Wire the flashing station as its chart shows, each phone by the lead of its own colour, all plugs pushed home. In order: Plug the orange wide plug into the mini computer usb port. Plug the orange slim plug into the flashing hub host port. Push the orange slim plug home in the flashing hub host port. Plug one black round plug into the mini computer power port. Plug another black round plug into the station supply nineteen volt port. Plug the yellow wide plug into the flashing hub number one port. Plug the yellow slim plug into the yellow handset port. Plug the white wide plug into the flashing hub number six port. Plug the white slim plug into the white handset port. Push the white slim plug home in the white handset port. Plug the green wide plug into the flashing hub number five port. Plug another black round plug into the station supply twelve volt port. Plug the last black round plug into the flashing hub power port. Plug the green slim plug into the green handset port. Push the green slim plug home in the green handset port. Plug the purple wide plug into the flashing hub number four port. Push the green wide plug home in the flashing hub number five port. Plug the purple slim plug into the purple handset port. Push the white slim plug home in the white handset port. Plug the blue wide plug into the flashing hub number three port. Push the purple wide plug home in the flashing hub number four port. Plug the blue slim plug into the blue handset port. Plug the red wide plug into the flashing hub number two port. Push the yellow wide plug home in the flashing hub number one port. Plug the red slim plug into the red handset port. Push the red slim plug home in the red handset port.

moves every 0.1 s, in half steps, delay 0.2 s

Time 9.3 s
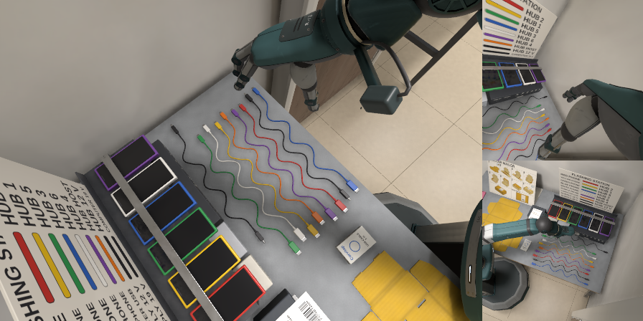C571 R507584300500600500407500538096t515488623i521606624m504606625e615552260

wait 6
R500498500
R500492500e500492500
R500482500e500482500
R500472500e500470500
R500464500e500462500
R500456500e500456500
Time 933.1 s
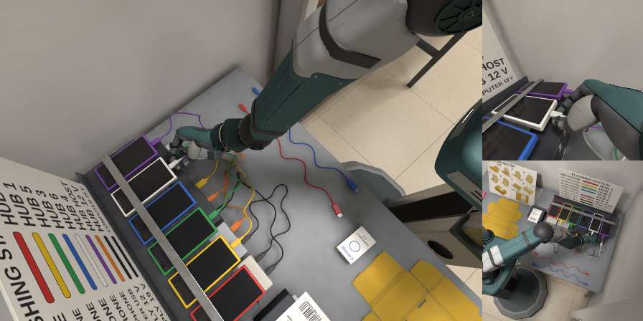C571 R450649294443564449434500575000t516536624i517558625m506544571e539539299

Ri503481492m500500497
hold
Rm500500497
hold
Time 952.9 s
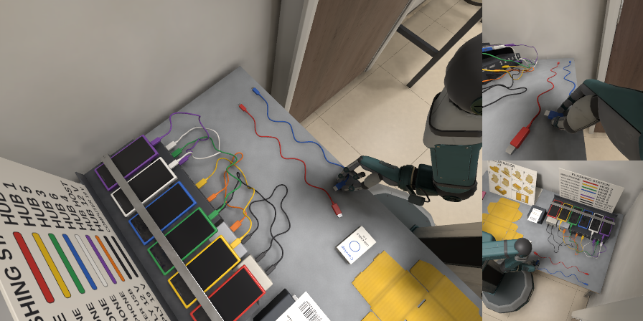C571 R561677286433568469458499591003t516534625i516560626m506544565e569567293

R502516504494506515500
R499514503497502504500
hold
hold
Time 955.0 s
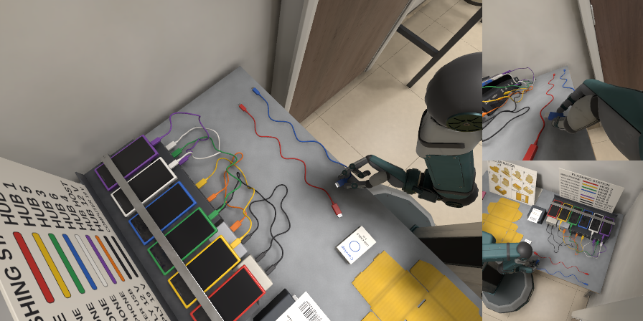C571 R561672287417547471467500594004t515534625i516560626m506545562e570576293

hold
hold
Rt500512496
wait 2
R473466492498496505500
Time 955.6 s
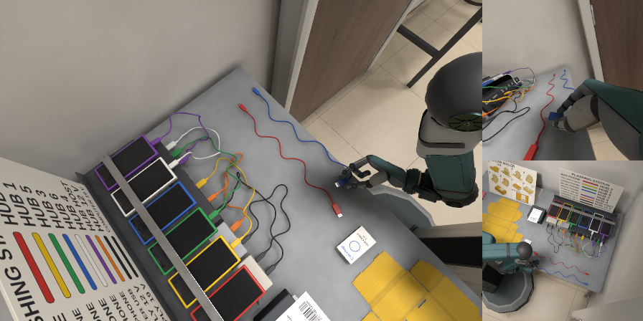C571 R561672287417547471467500594004t515534625i516560626m506545562e570576293

R446432484497492511500
R432414480495490512500
R433416478495490512500t501514496i503486496
R434416479495490512500t501516496i503485495
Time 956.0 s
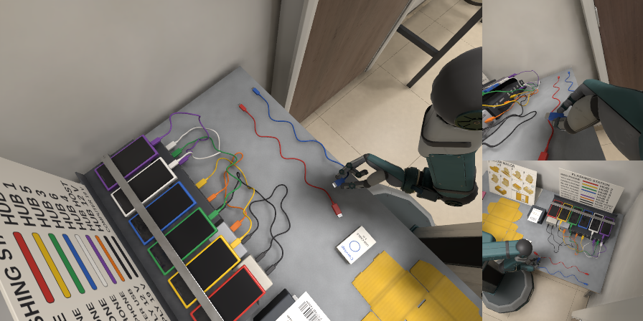C571 R556665285416544468465500594004t514534625i515560626m506545562e568569291

R432416480495492512500t501517495i503483494
R431414478496492514500t501519494i502481493
R431414478494492515500t502520493i502479492
R434412479493492513500t503521492i503479491
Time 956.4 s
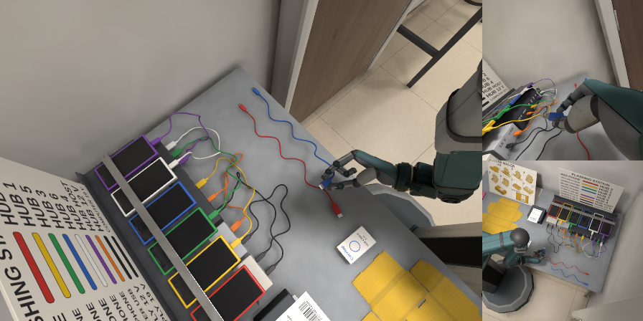C571 R542647281415536462459500591003t513534625i517560626m506545562e566550284

R438410482494494510500
R450406488495496507500t503516495i503484494
R463402495497498506500t503518494i503483494
R474400503t503516495i502485495
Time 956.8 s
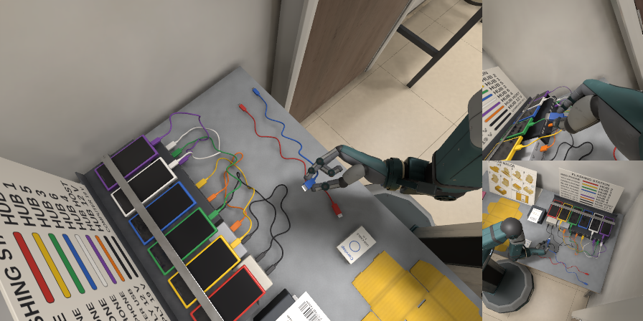C571 R530631277414528457455500589003t512534625i516559626m506545562e570531278

R482400505t504518494i503483494
R485400506t503516495i502484494
R486398508500500500500t503514496i503486495
R485400510500502500500t502516495i502484494
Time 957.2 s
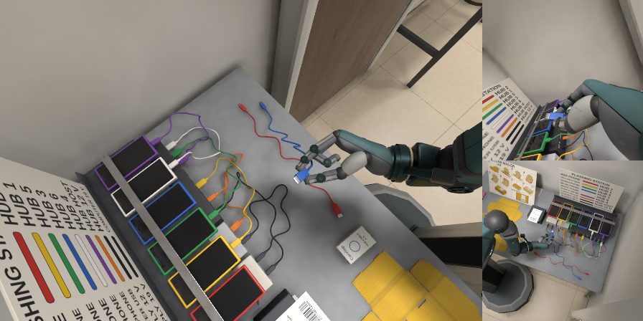C571 R522609277414524455454500589003t512534625i516559626m506545562e580511275

R484402513t502511497i502488497
R478414519500504500500i501489497
R473430526500504500500
R465448535500506500500i502488496
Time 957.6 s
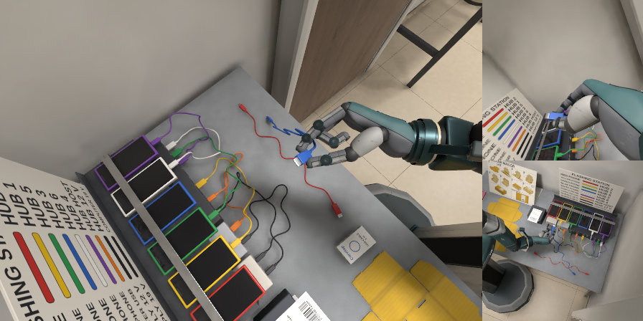C571 R519588279413524456455500589003t513534625i516559626m506545562e598493273

R459464541500506500500
R452486542500506500500
R447510541500506500500t502514496i502487496
R444526540t502513496i501488496
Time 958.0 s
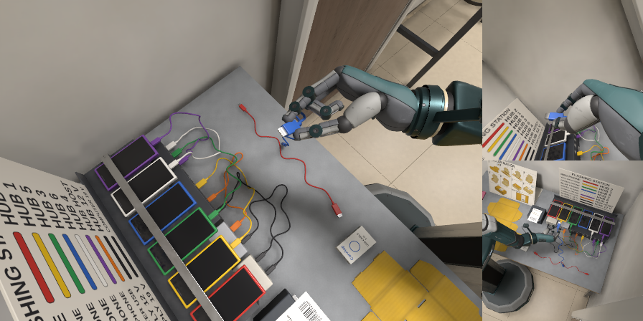C571 R512577285412524459458500591003t513534625i516559626m506545562e607487272

R445532537500504500500t502515495i501486495
R449534535t503516495i502484494
R449534535500504500500t503518494i503482493
R447534536t503520493i504481492
